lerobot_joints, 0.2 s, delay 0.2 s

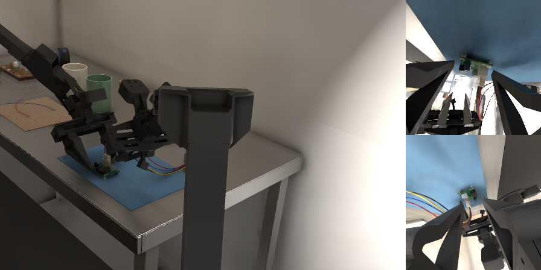R joints 53 13 101 44 39 -58, 294 -13 73, -3 69 -73, -99 8 12, 29. L joints 44 11 118 72 36 -103, 308 73 22, -2 -76 -65, 100 -2 0, 59. Camera -224 -704 520, 68 61 -41, 70 -71 9
{"right_j1.pos": 52.8, "right_j2.pos": 12.5, "right_j3.pos": 100.9, "right_j4.pos": 43.9, "right_j5.pos": 39.5, "right_j6.pos": -57.8, "right_grip.pos": 44, "left_j1.pos": 43.9, "left_j2.pos": 11.1, "left_j3.pos": 117.9, "left_j4.pos": 71.8, "left_j5.pos": 36.1, "left_j6.pos": -103.0, "left_grip.pos": 90}

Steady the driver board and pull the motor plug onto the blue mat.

{"right_j1.pos": 54.0, "right_j2.pos": 17.1, "right_j3.pos": 97.5, "right_j4.pos": 48.7, "right_j5.pos": 36.7, "right_j6.pos": -66.9, "right_grip.pos": 44, "left_j1.pos": 44.2, "left_j2.pos": 11.1, "left_j3.pos": 117.8, "left_j4.pos": 71.9, "left_j5.pos": 35.7, "left_j6.pos": -103.0, "left_grip.pos": 51}
